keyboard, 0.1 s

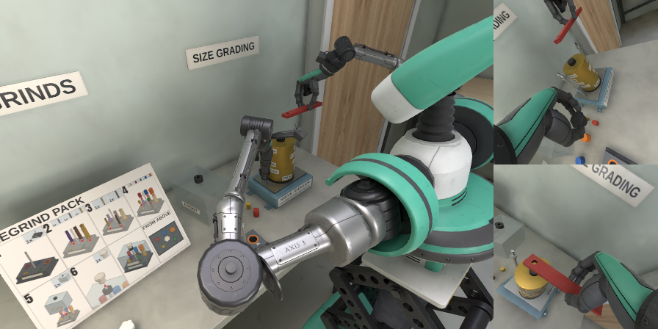R 188 378 921, -12 98 -16, -71 3 71, 21, tips 15 20 124, 23 57 125, 6 55 125, -10 43 56, -22 42 51. L 30 469 653, -1 100 1, -9 0 -100, 28, tips 14 -26 124, 23 -68 125, 6 -70 125, -10 -43 56, -22 -42 51. Base. Camera 712, -3 56 83, 100 5 0

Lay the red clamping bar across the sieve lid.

R> a17 f3 s7 x15 L> x15
